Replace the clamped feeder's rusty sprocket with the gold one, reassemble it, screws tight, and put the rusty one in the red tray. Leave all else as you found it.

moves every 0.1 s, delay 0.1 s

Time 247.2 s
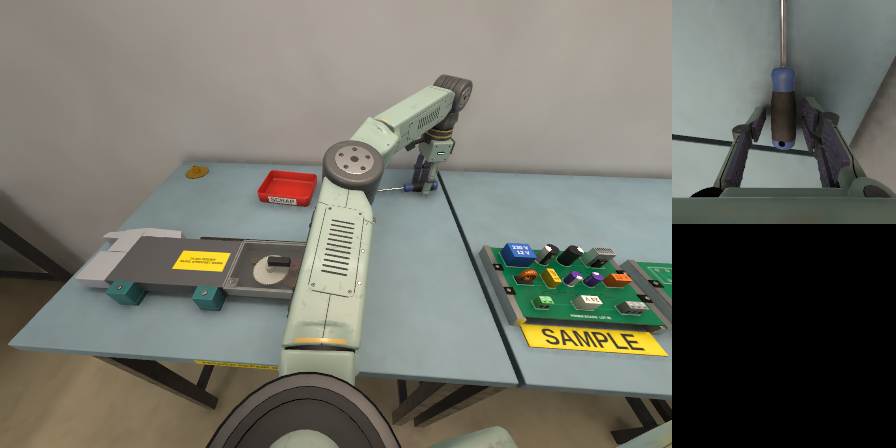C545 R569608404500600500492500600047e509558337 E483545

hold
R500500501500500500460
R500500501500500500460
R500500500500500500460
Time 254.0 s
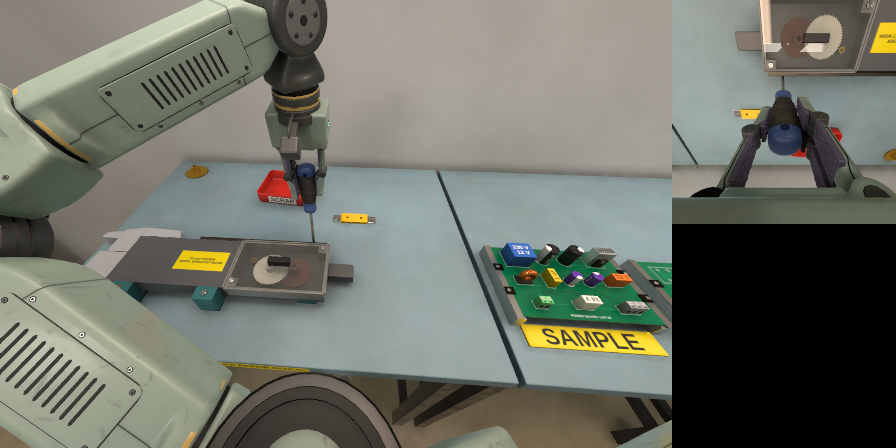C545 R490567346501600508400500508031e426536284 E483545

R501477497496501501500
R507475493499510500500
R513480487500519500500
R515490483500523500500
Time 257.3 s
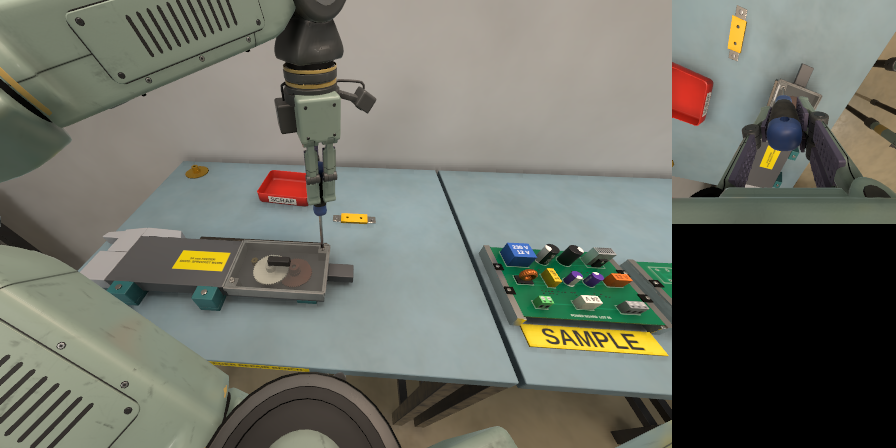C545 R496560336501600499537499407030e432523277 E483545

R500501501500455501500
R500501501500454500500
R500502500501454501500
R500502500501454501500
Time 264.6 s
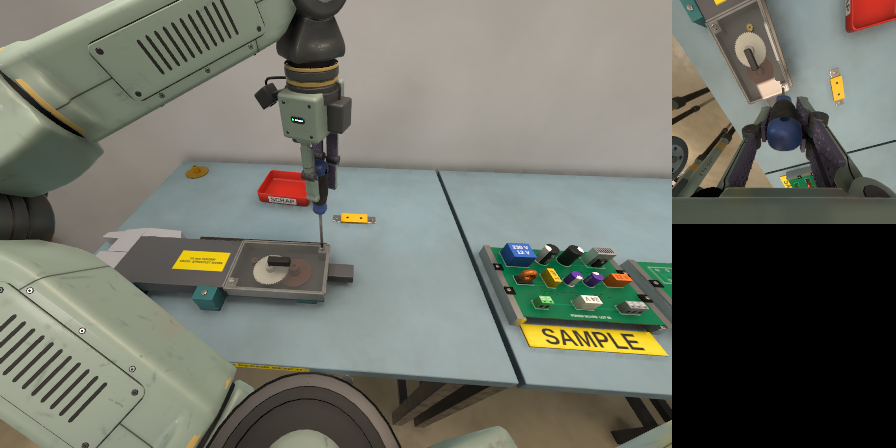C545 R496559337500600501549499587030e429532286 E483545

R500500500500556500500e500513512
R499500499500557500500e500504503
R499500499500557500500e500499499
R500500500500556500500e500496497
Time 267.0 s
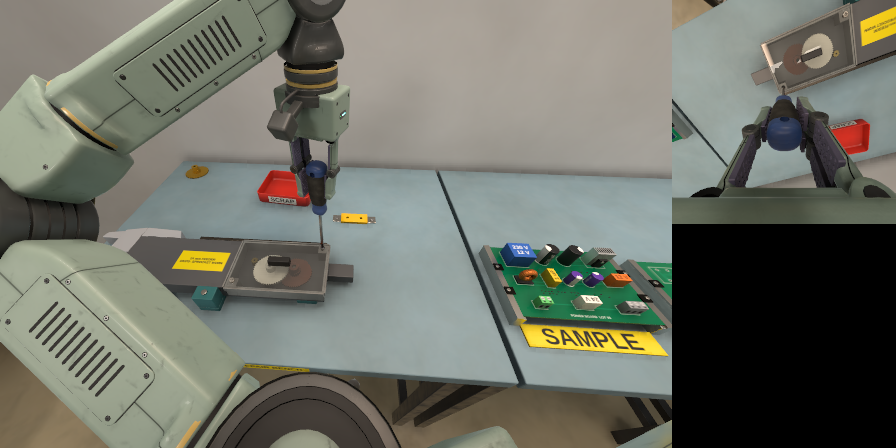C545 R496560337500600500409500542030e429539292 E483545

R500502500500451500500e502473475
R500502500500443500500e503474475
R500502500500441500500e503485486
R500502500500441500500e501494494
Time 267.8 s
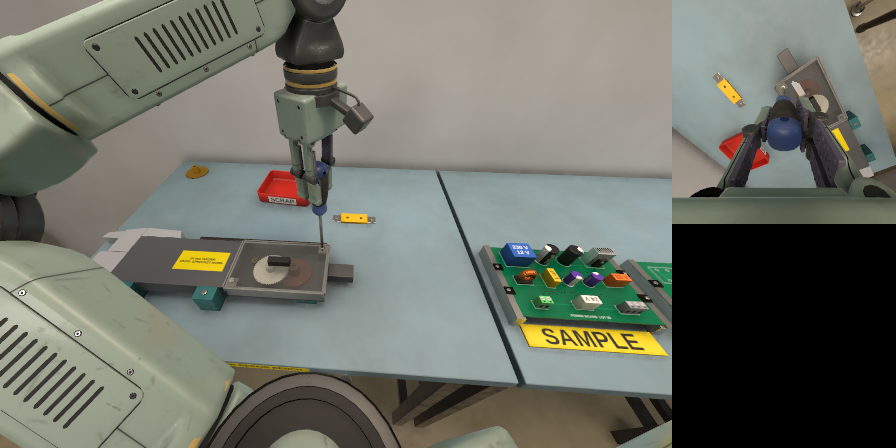C545 R496560336500600500448500415030e430529283 E483545

R500502501500442500500e500500500
R501502500501442501500e500500499
R501502500501443501500e500500499
R500502500501442500500e499503501
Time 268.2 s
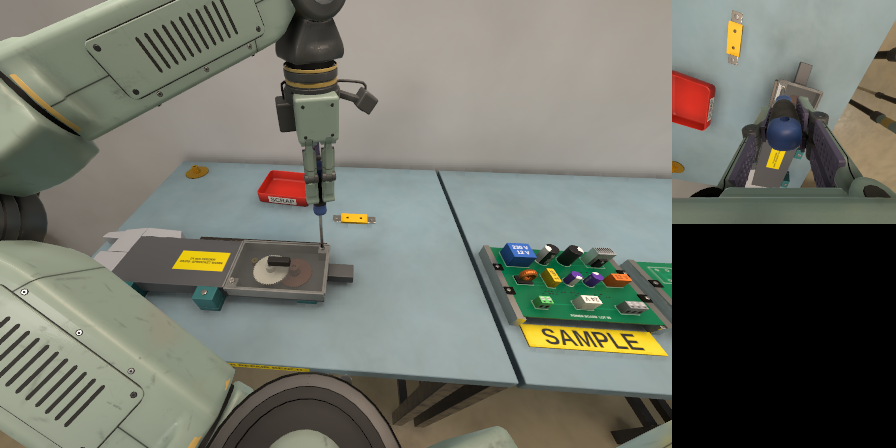C545 R496560336500600500531499405030e430529284 E483545

R500502501501442500500e499503502
R500502501500442500500e500500500
R500502501500441501500e501497498
R500502501500441501500e499501501
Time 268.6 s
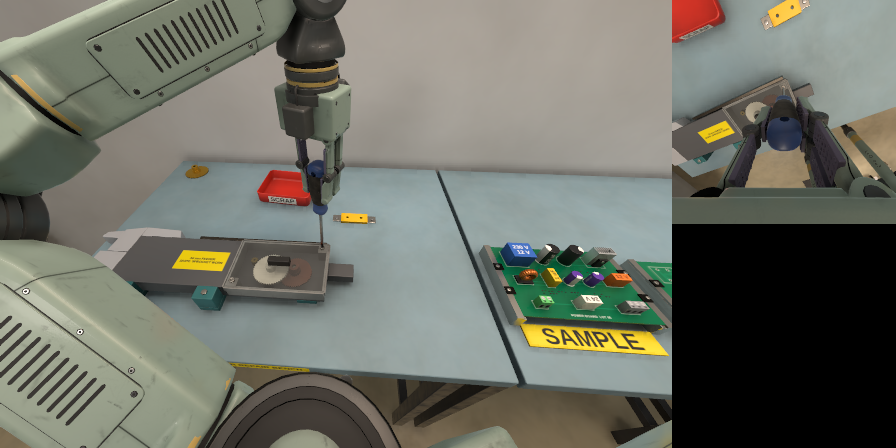C545 R496560336500600500593499463030e430529284 E483545

R500502501500443501500e499502502
R499502501500441501500e500500499
R499502500500441501500e500499498
R499502500500442501500e500499499
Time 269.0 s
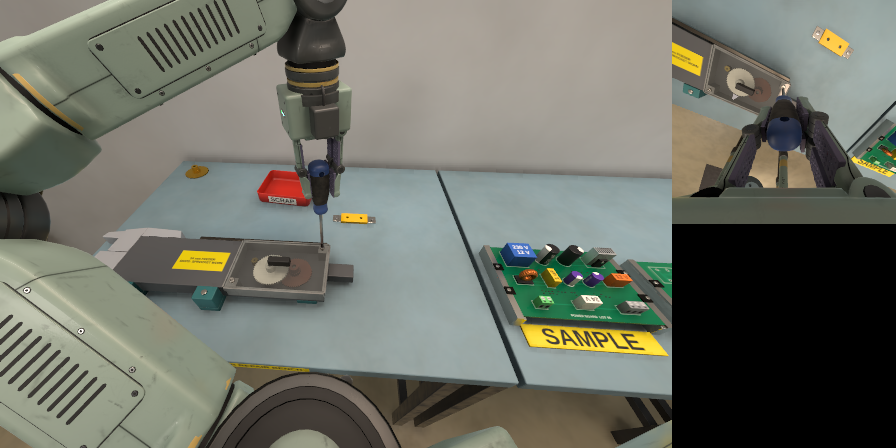C545 R497560337500600500588500548030e430529284 E483545

R500501500500446501500e500501502
R500500500500467501500e500503504
R500498500500494500500
R499498500500524500500
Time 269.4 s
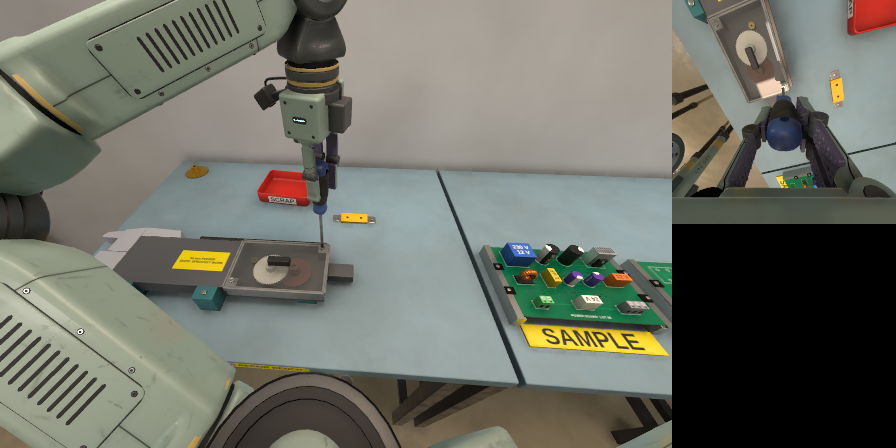C545 R497560337500600500535500593030e430530284 E483545

R500499500500547500500e497519519
R501500500500554500500
R500500499500555501500e500510510
R500500499500557501500e501500500
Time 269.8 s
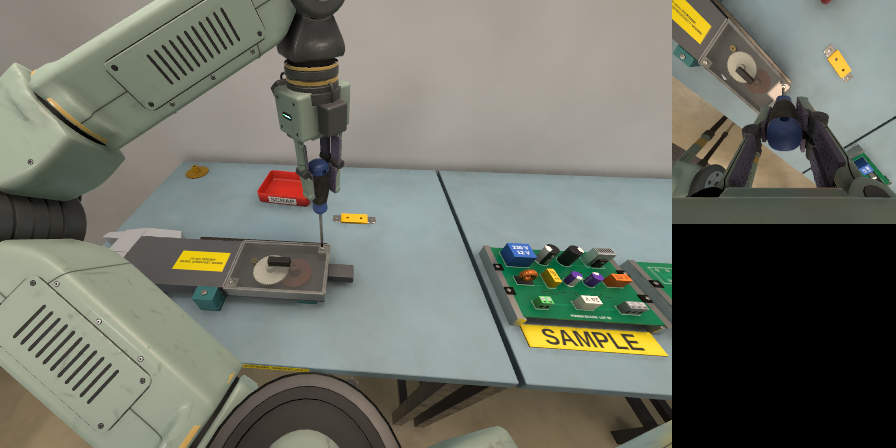C545 R496559337500600500581500559030e429538291 E483545

R499499500500558500500e500499499
R499500500500558500500e500500500
R500500500500556500500e500499499
R500500500500556500500e500499499
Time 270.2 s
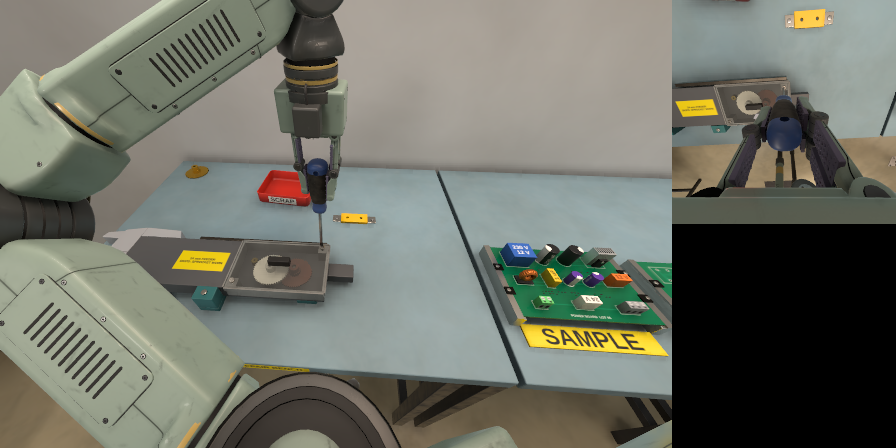C545 R496559336500600500597500476030e429538291 E483545

R500500500500558500500e500499500
R499500500500557500500e500500500
R499500500500556500500e500502501
R500500500500557500500e500502502
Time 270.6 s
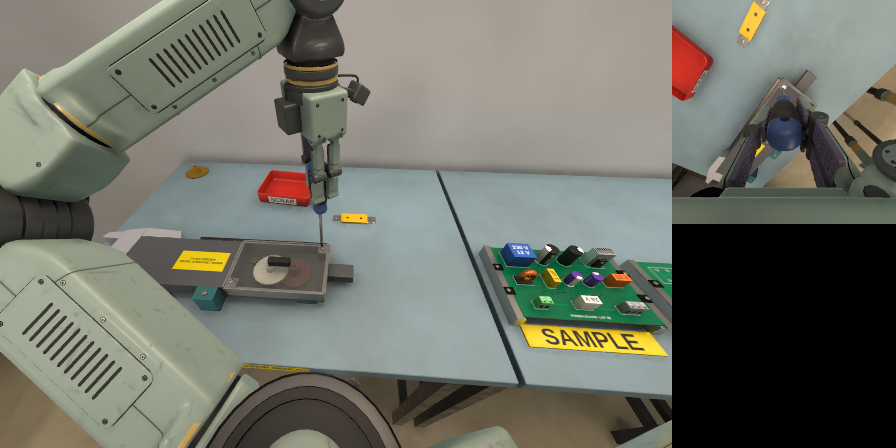C545 R496559336500600500545500411030e429538291 E483545

R500500501500557500500e500501502
R500500501500556500500e500500500
R500500500500556500500e500499499
R500500500501556500500e500499499
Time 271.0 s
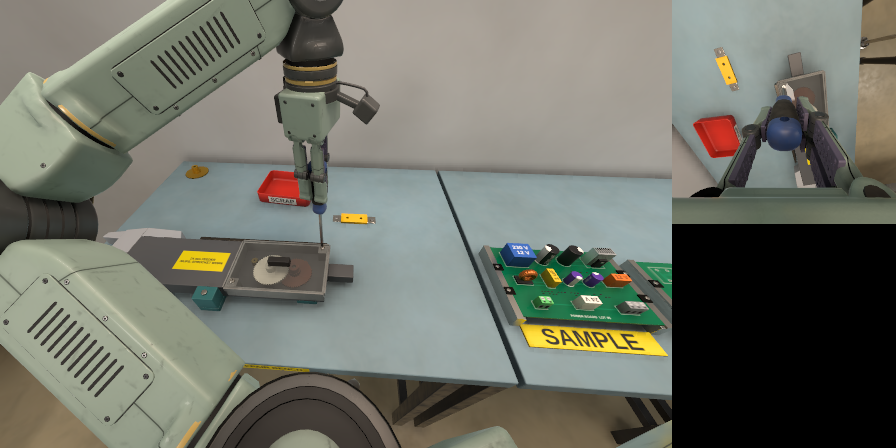C545 R496559337500600500460500408030e429538292 E483545

R500500500500557500500e500497497
R500500501500556500500e501496497
R500500501500558500500e500498498
R500500500500556500500e500501501
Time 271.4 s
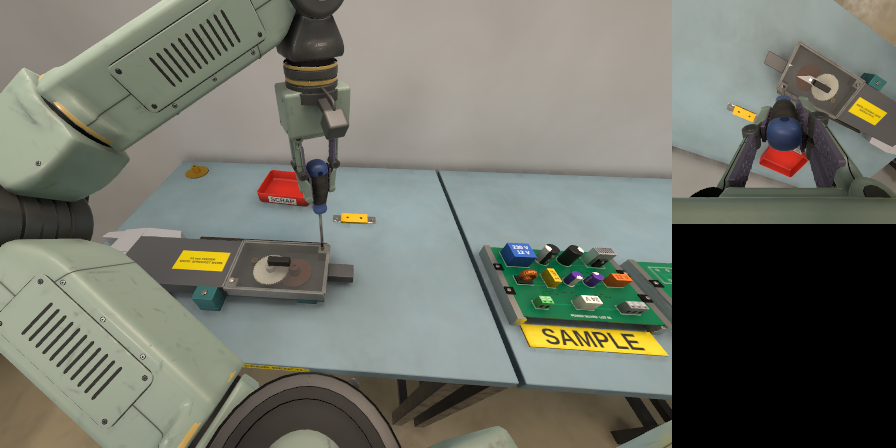C545 R496559337500600500404500471030e429537291 E483545

R500500500500552500500e500504504
R501501500500534500500
R500503500500512500500
hold
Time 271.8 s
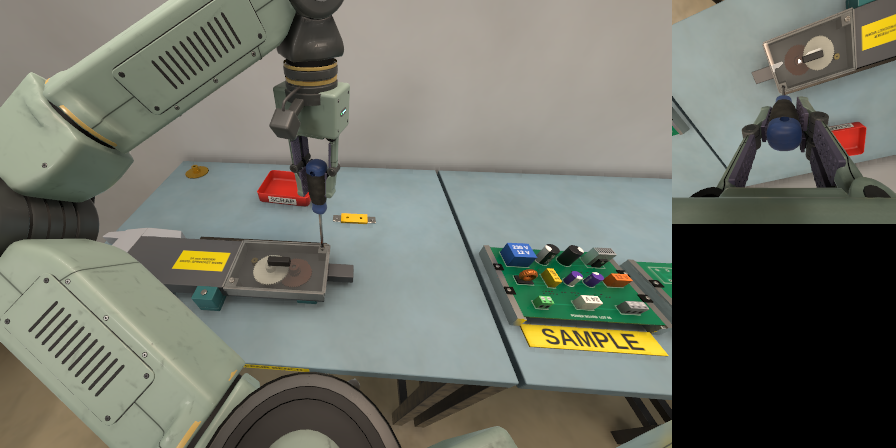C545 R496559337500600500409500540030e429539293 E483545

hold
R500502500500475500500e500485486
R500502500500451500500
R500502500500443500500
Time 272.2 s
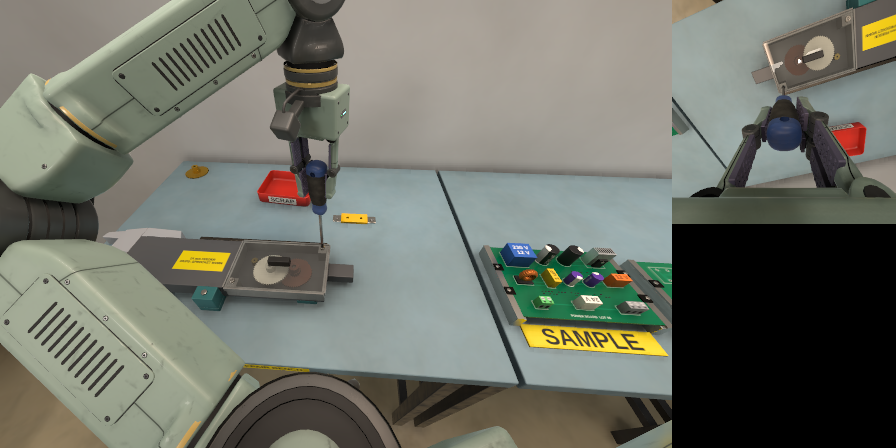C545 R496560337500600500404500528030e429537290 E483545

R500502500500442500500e503485485
R500502500500442500500e501497496
R500502500500442500500e500499498
R500502500500441500500e500499498
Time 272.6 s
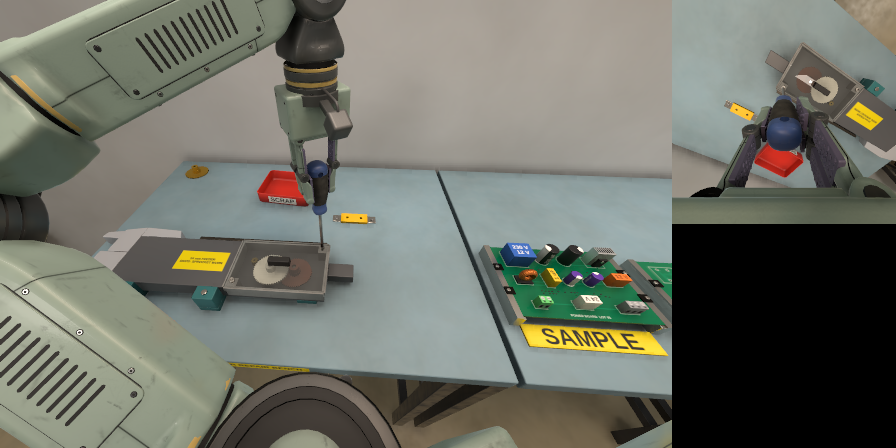C545 R496560337500600500416500446030e430529284 E483545

R500502500501441500500e499501500
R500502500500441500500e498503501
R500502501500441500500e499502501
R500502500500443500500e500501500
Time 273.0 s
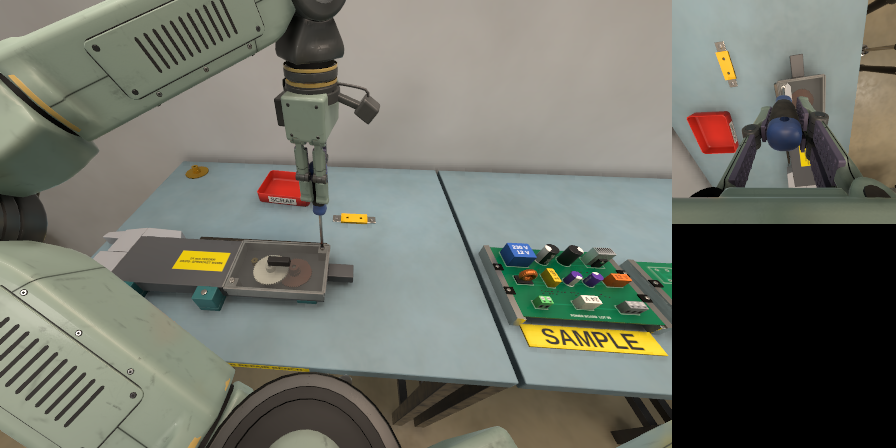C545 R496560336500600500489500401030e430530284 E483545

R500502500501443501500e500500499
R500502500501441501500e500499499
R500502501500440500500e500501502
R500502501500442500500e500501501
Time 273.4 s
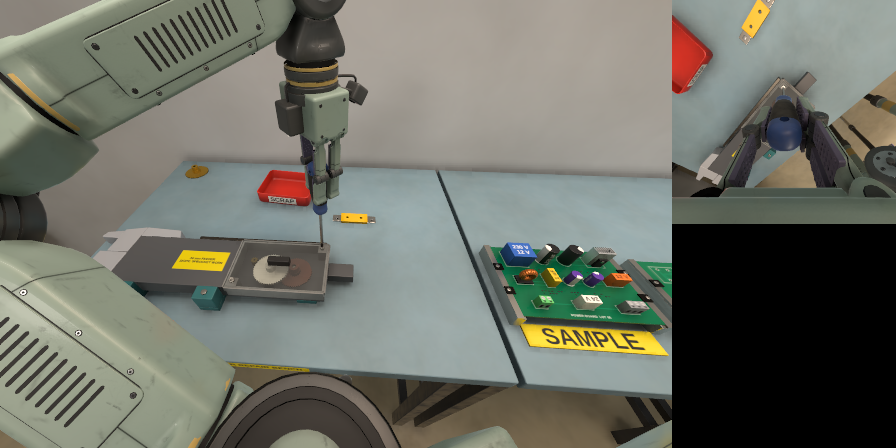C545 R496559336500600500569500427030e430529283 E483545

R500502501500443501500e500499499
R500502500500441501500e501498498
R500502500500441501500e499501501
R500502501500442501500e499502502
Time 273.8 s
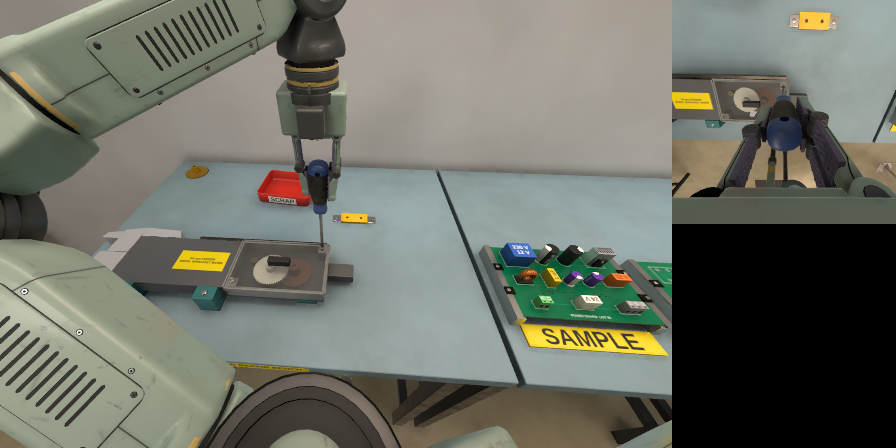C545 R496559336500600500600500506030e430529283 E483545

R499502501500441500500e500500500
R499502501500440500500e500499498
R500501500500446501500e500502502
R500500500500467501500
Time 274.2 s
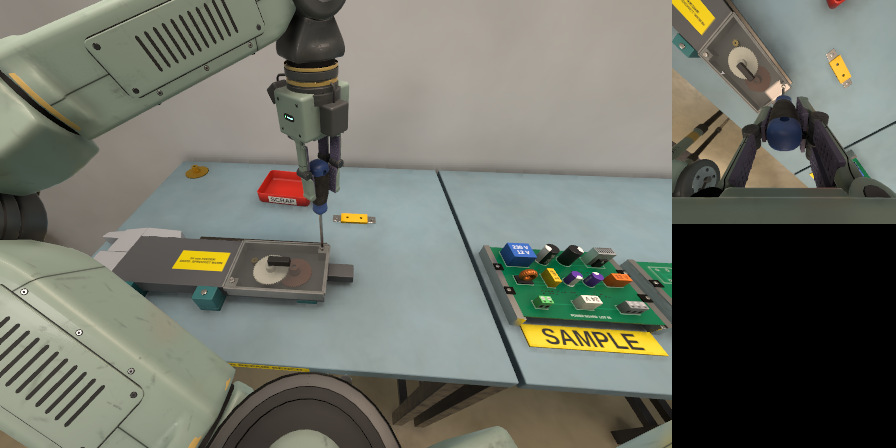C545 R496559337501600500559500580030e430529284 E483545

R500498500500496500500e499505505
R499498500500524500500e497512512
R500499500500546500500
R500500500500555500500e498519518
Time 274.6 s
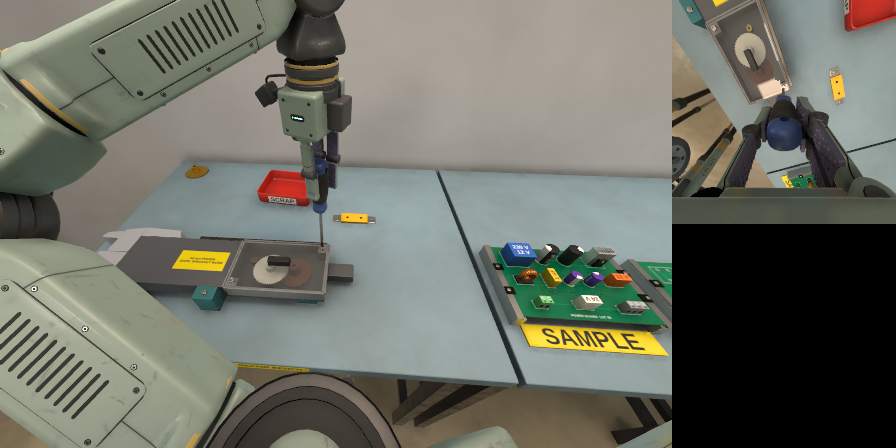C545 R496559337500600500550500587030e429532286 E483545

R500500500500556501500e500510510
R500499499500557501500e501503504
R500500499500558500500e500501501
R500500500499556500500e499501500
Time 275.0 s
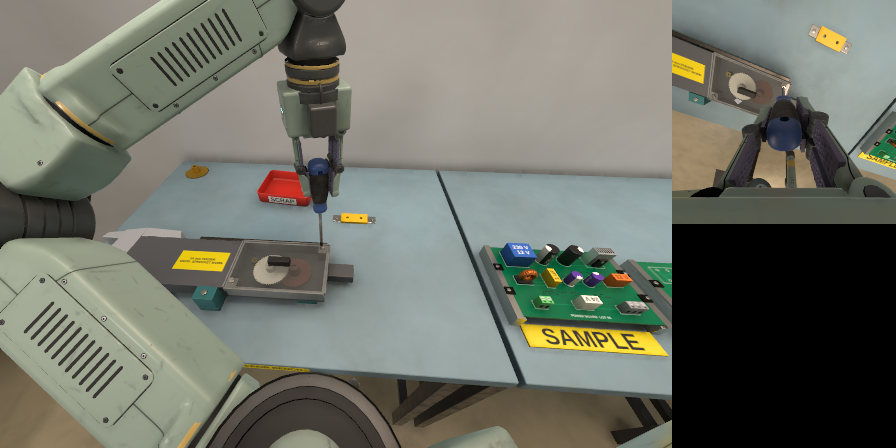C545 R496559337500600500598500519030e429538292 E483545

R499500500500556500500e500500499
R499500500500556500500e500499498
R499500500500558500500e500499499
R500500500500558500500e500500501
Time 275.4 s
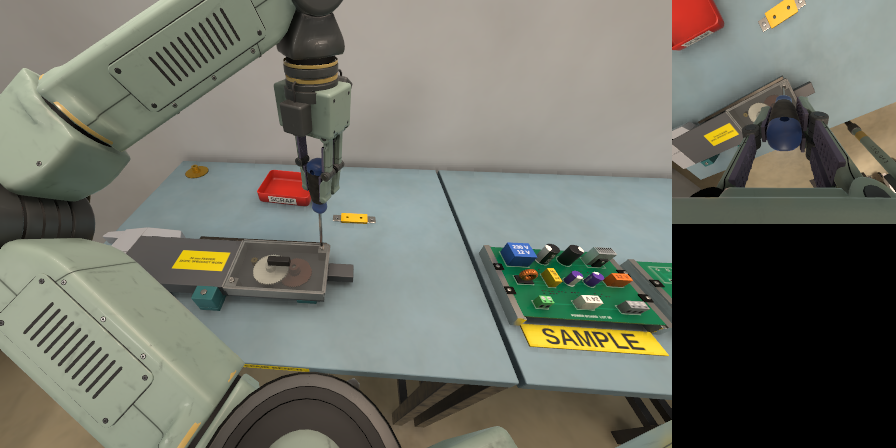C545 R496559336500600500579500439030e429538291 E483545

R500500500500557500500e500502502
R500500500500557500500e500498498
R500500501500558500500e500497497
R500500501500557500500e500499499
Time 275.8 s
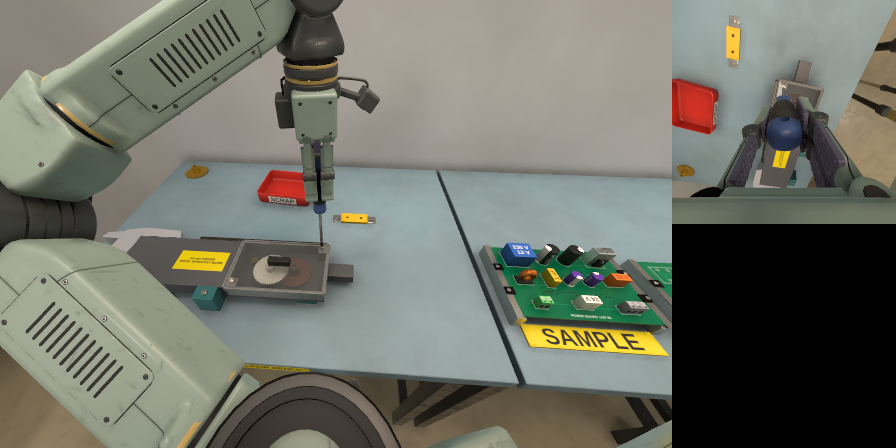C545 R496559336500600500503500400030e429538291 E483545

R500500501500556500500e500501501
R500500500500556500500e499501500
R500500500501558500500e499500499
R500500500500558500500e500499499
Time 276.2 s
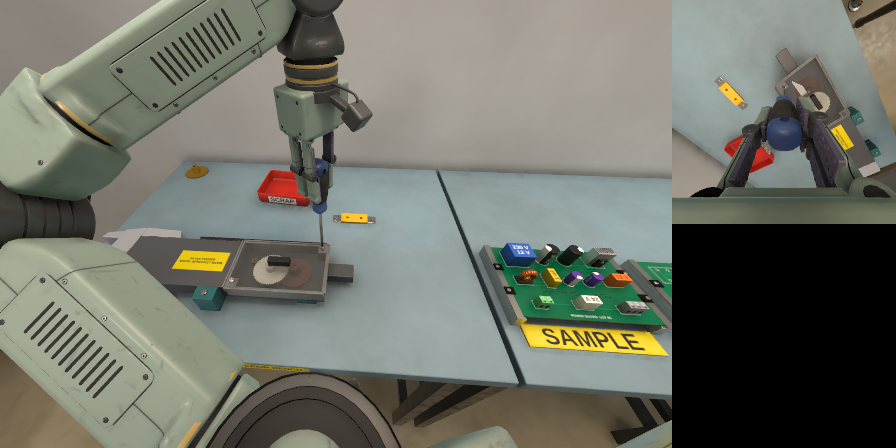C545 R496559337500600500426500432030e429538292 E483545

R500500501500556500500e500500500
R500500501500557500500e501500501
R500500500500553500500e500503503
R500501500500534500500
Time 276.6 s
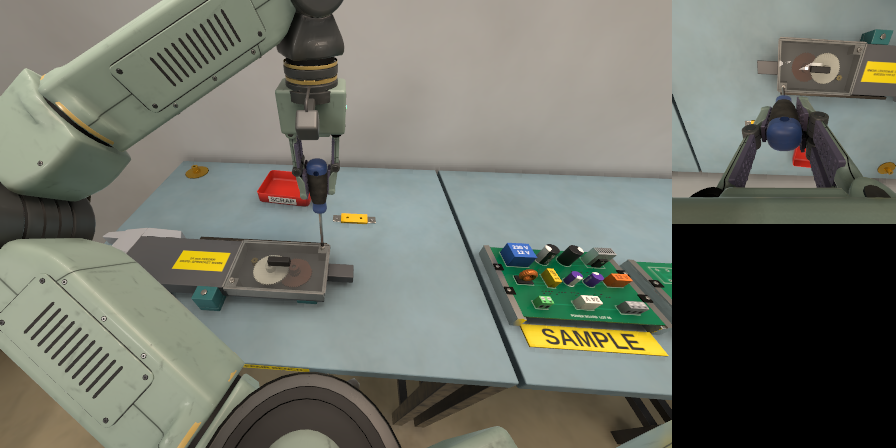C545 R496559337500600500401500513030e429538292 E483545

R500503500
hold
hold
R500502500500500500500
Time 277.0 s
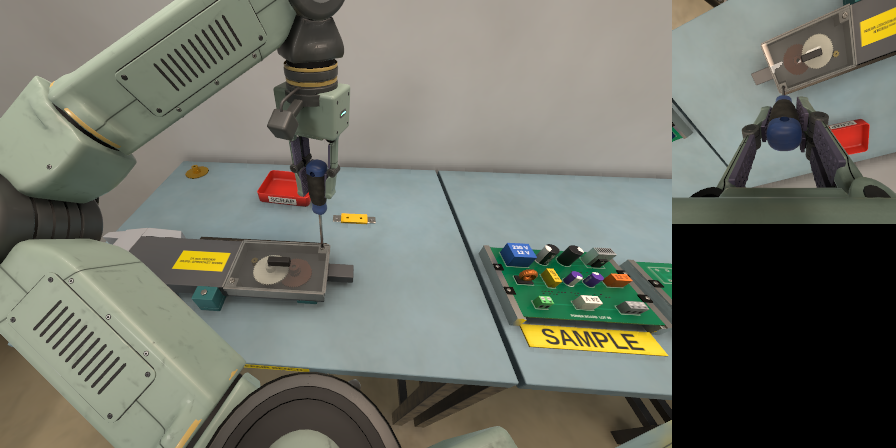C545 R496560337500600500409500542030e429540293 E483545

hold
R500502500500496500500
R500502500500475500500e500486486
R500502500500454500500
R500502500500444500500
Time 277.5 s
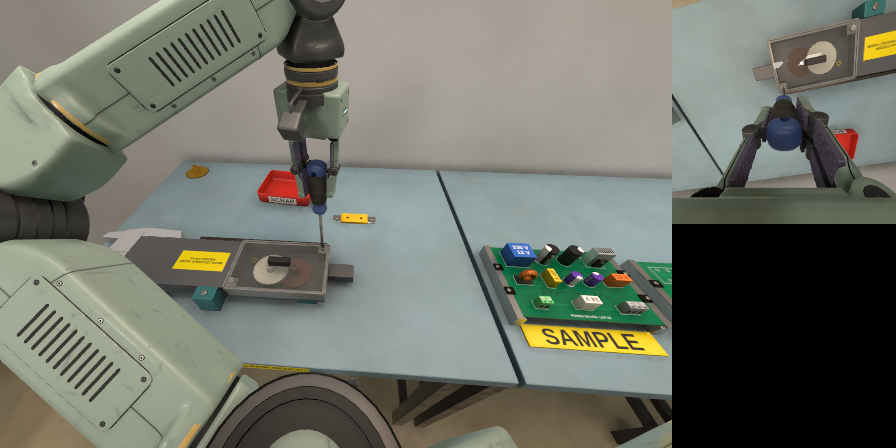C545 R496560337500600500402500518030e429537291 E483545

R500502500500441500500e504480482
R500502500500442500500e501495494
R500502500500442500500e499502500
R500502500500441500500e499502501
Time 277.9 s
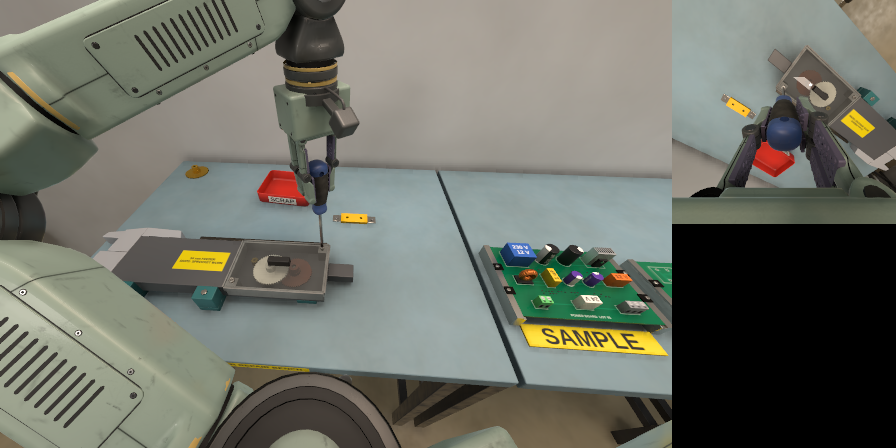C545 R496559337500600500422500437030e430529283 E483545

R500502500501441500500e499501500
R500502500501441500500e499500499
R500502501500442500500e500499499
R500502501500443500500e500502501
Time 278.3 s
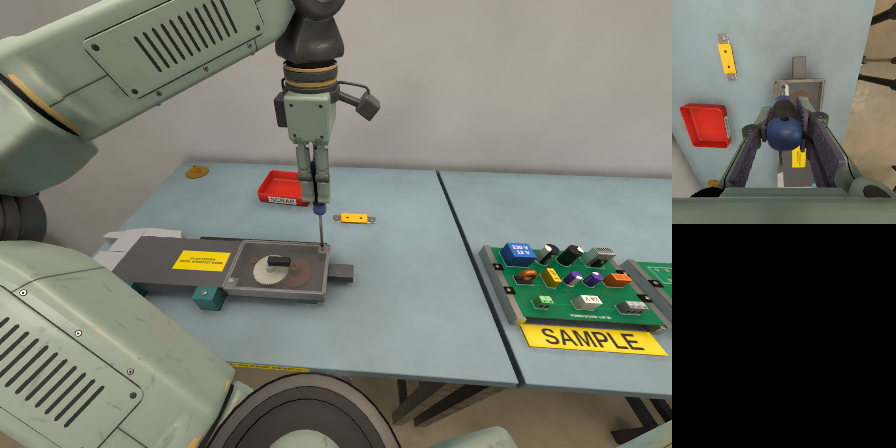C545 R496560336500600500499500400030e430529283 E483545

R500502500501441501500e499502501
R500502500501441501500e500499499
R500502501501441500500e500497497
R500502501500442500500e500501501
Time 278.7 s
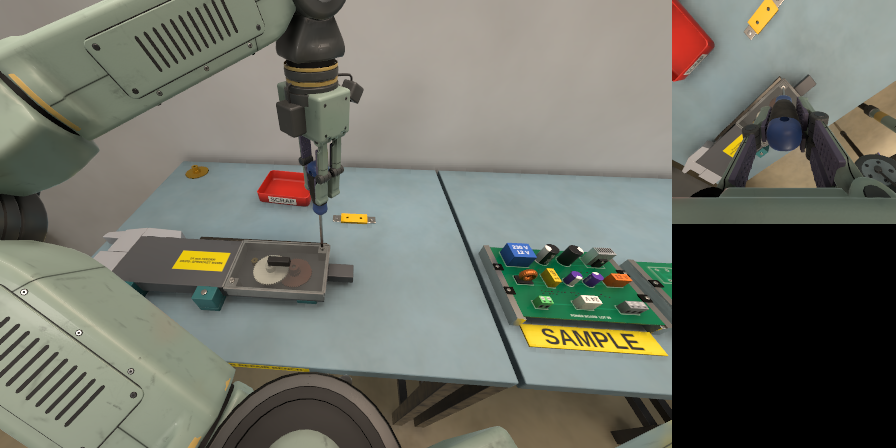C545 R496559336500600500576500435030e430529284 E483545

R500502501500442501500e500502502
R500502500500441501500e500500500
R500502500501441501500e500498498
R500502501500441501500e500500500
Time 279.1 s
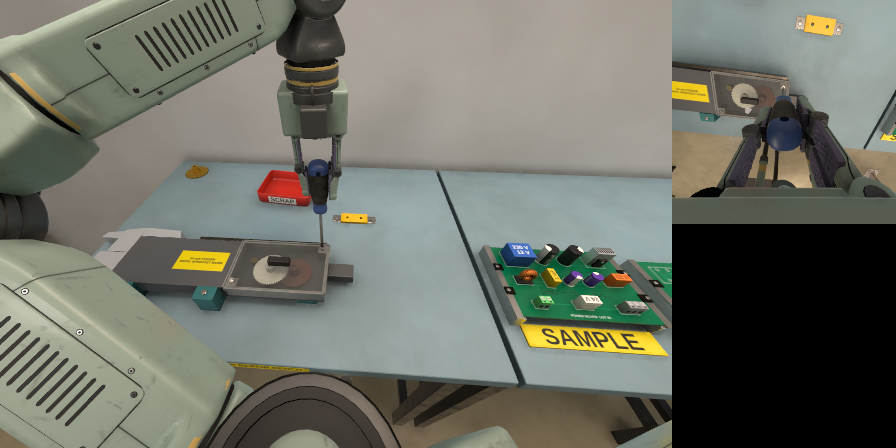C545 R496559336500600500599500516030e430529284 E483545

R500502501500441500500e500501501
R499502501500441500500e500501500
R499501500500445500500e499503502
R500500500500468501500e499504505
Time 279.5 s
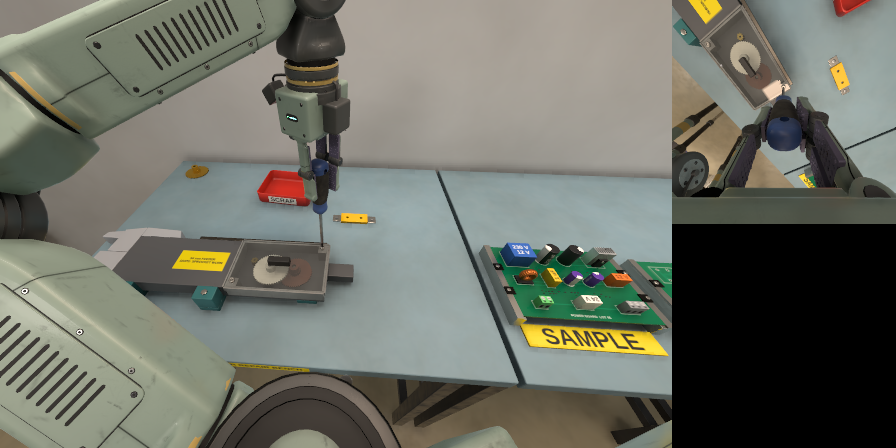C545 R496559337500600500551500586030e430529284 E483545

R500498500500495501500
R500498500500525500500e499510510
R500499500500546500500
R500500500500555500500e498519518
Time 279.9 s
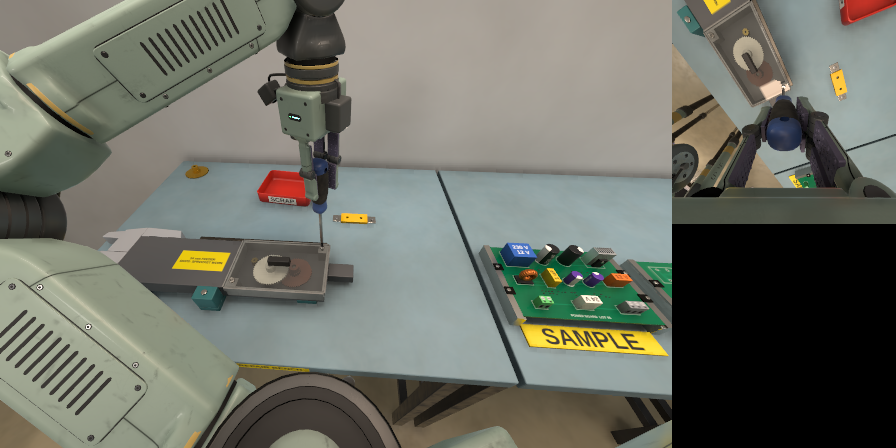C545 R496559337500600500558500582030e429532287 E483545

R500500500500557500500e499511511
R500499499500556501500e500504504
R500500499500557501500e501501501
R500500500499556500500e500500499
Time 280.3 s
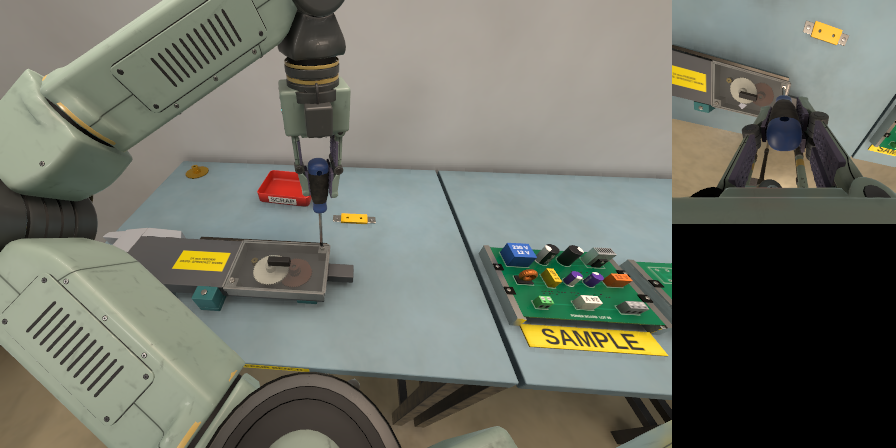C545 R496559336500600500600500509030e429538292 E483545

R499500500499557500500e499499499
R499500500500557500500e499499499
R499500500500557500500e499500499
R500500500500557500500e500497497
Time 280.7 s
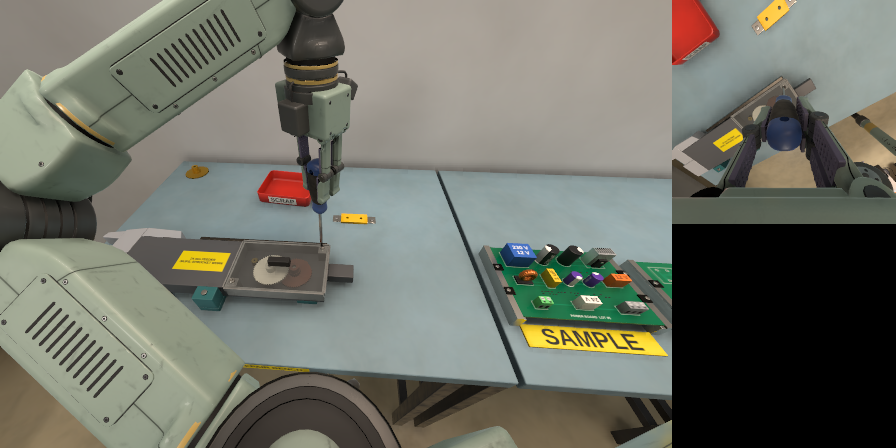C545 R496559336500600500571500429030e429538292 E483545

R500500500500557500500e500497497
R500500500500557500500e500499499
R499500500500556500500e500502501
R500500501500557500500e500502502
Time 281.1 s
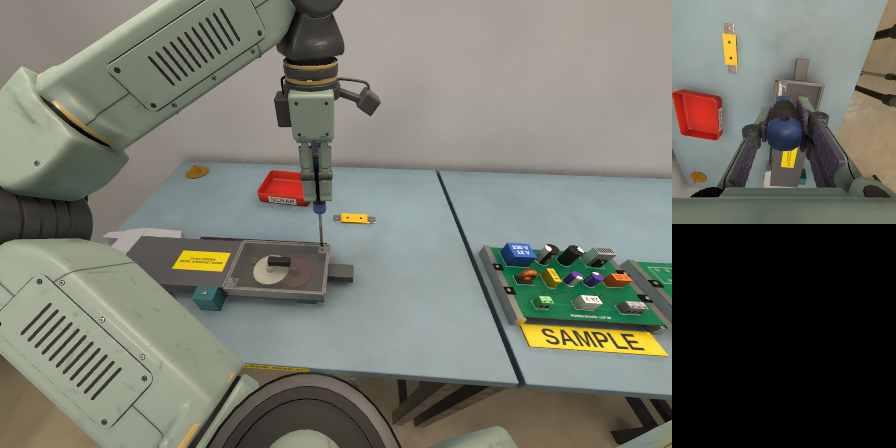C545 R496559336500600500492500400030e429537291 E483545

R500500501500557500500e500501501
R500500501500558500500e500500500
R500500501500557500500e500499499
R500500500501557500500e500499499
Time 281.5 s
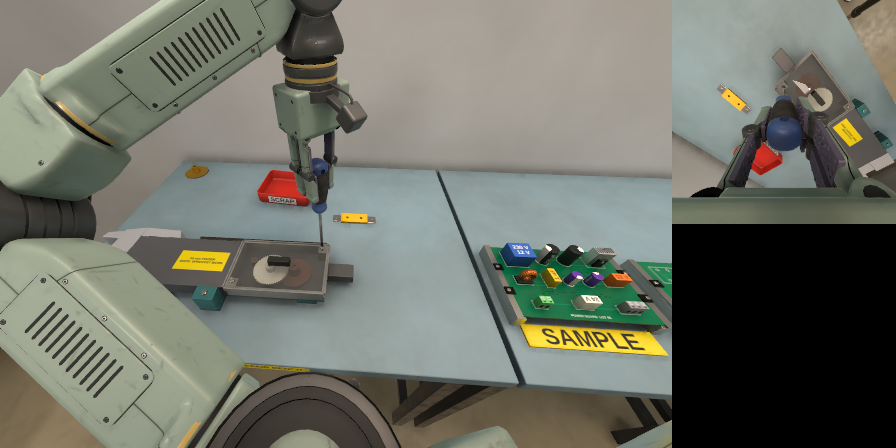C545 R496559337500600499419500442030e429538292 E483545

R500500500501556500500e500500499
R500500500500558500500e500501501
R501500501500553500500e500503504
R501501500500532500500
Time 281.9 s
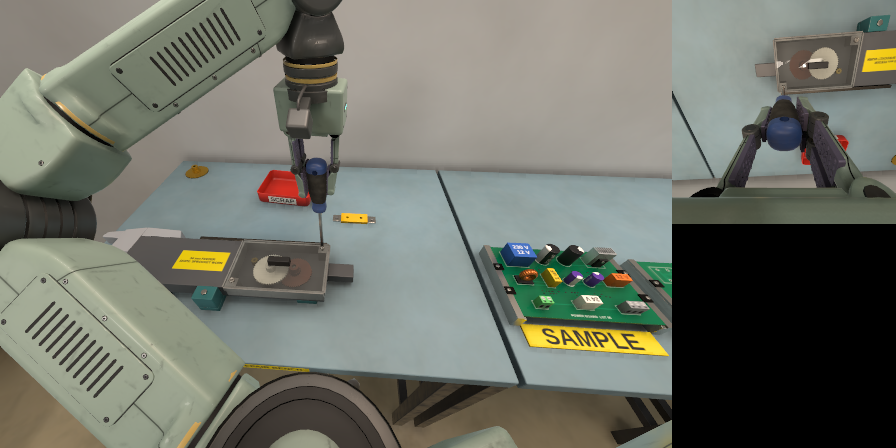C545 R496559337500600500403500523030e429538292 E483545

R500503500500512500500
hold
hold
R500502500500475500500e500486486
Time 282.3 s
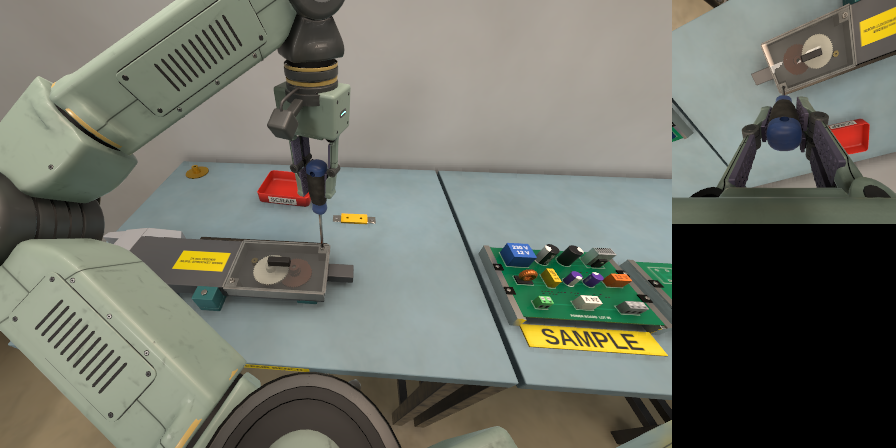C545 R496559337500600500409500542030e429540293 E483545

R500502500500451500500
R500502500501443500500
R500502500500441500500e503481481
R500502500500441500500e501493492
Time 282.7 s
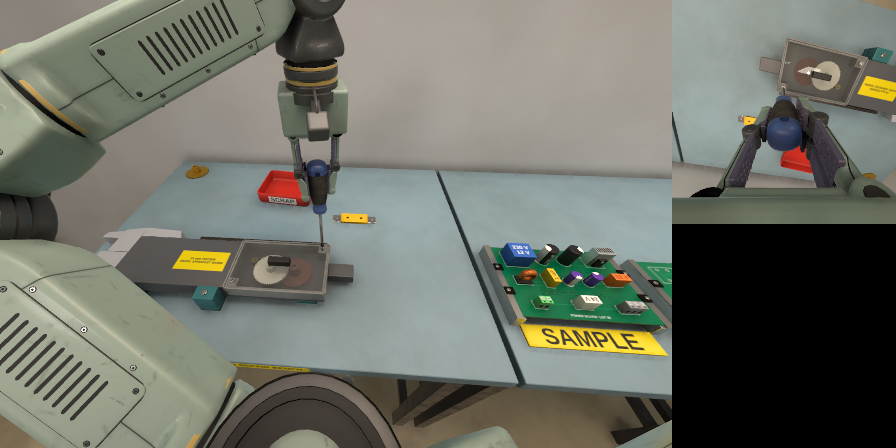C545 R496559337500600500403500476030e429531285 E483545

R500502500500441500500e499500498
R500502500500441500500e499502501
R500502500501440500500e499502501
R500502500501440500500e499501500
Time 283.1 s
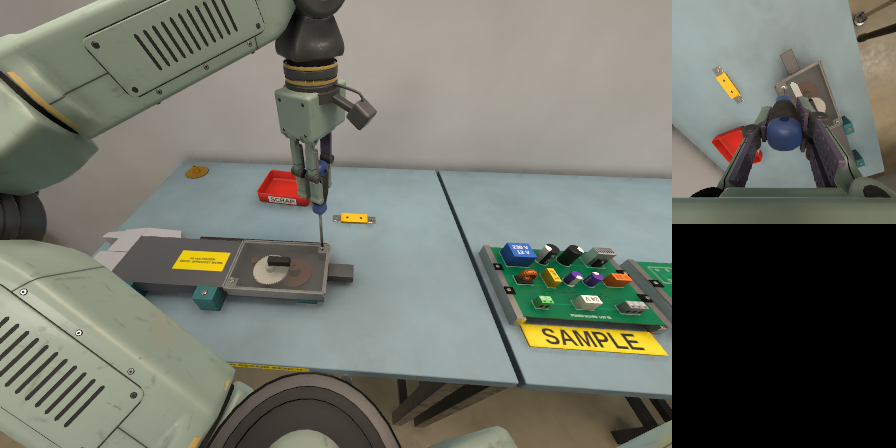C545 R496559336500600500457500409030e430529283 E483545

R500502501500442500500e500500499
R500502501500442500500e500502501
R500502500500442500500e499502501
R500502500501442500500e499500499
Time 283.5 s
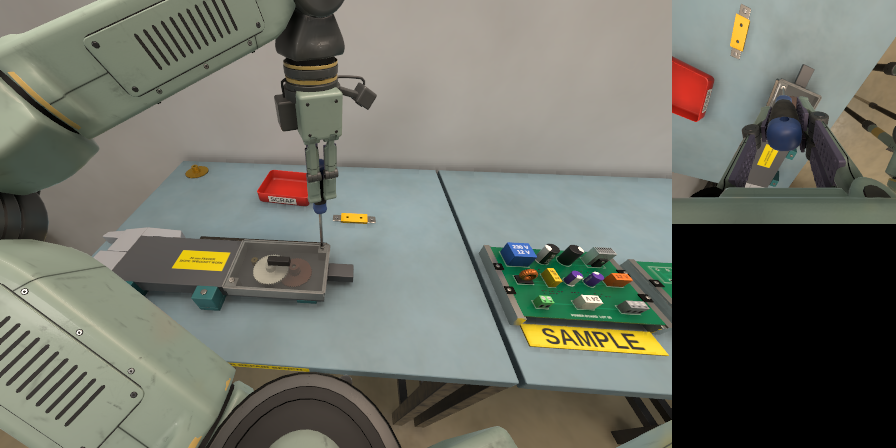C545 R496559336500600500543500410030e430529284 E483545

R500502500500442500500e500498498
R500502501500441500500e500501501
R500502501500440501500e500501502
R500502500500442501500e501499500
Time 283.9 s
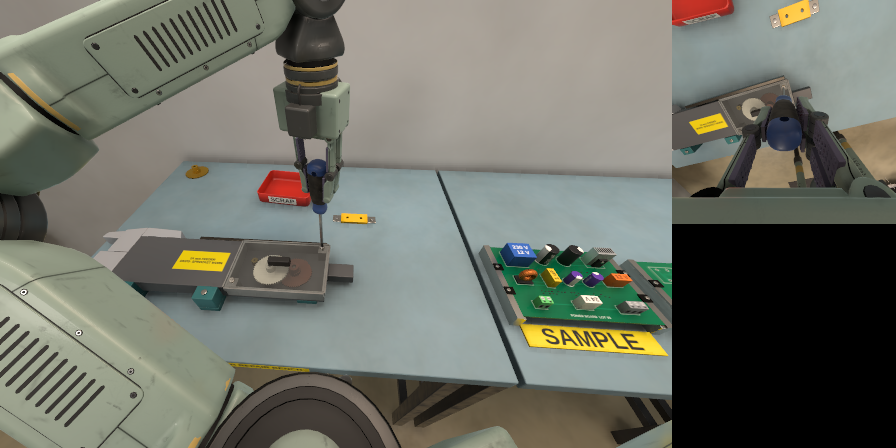C545 R496559336500600500597500475030e430529284 E483545

R500502500500441500500e501498498
R500502501500441500500e500500500
R500501501500442500500e500502502
R500501501500442501500e500501501
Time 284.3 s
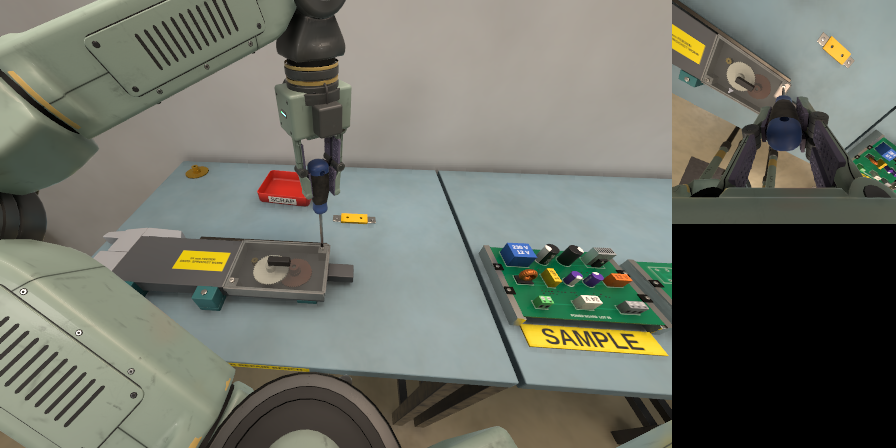C545 R496559337500600500582500558030e430529283 E483545

R500501500500441500500e500500500
R499501500500440500500e500500500
R499501500500446500500e502493494
R500501501500466500500
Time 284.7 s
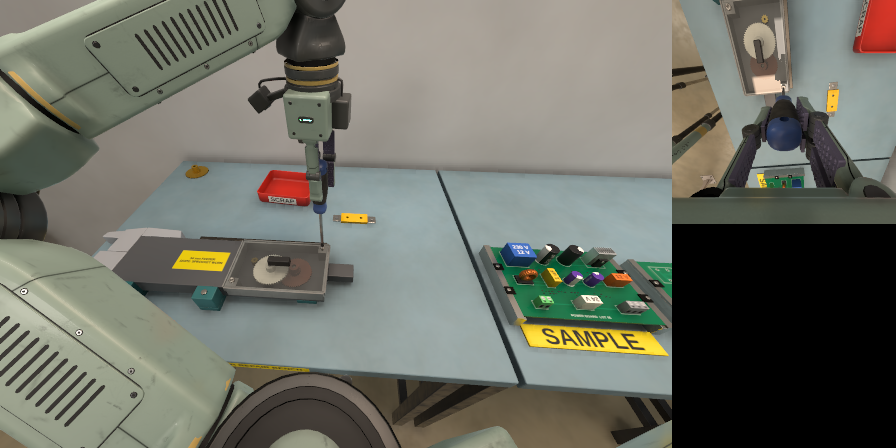C545 R496559337500600500507500600030e430529284 E483545

hold
hold
R500501500500500500500
hold
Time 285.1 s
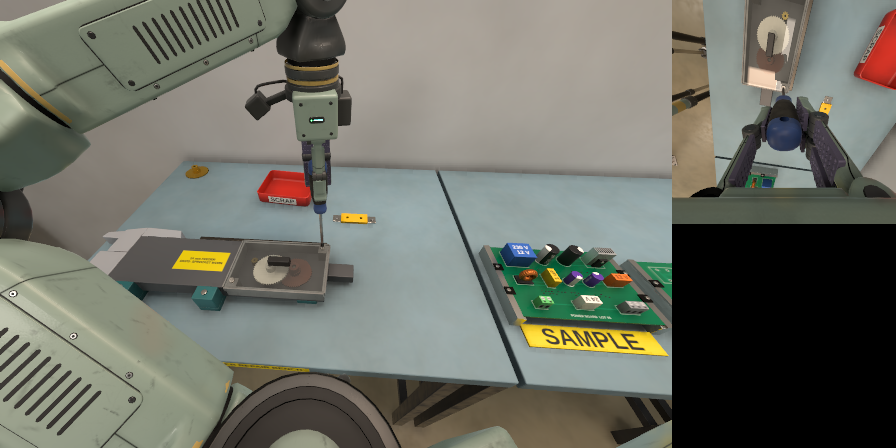C545 R496559337500600500487500599030e431526281 E483545

R500500500
R500493500
R500485500500504500500
R501485500500519500500
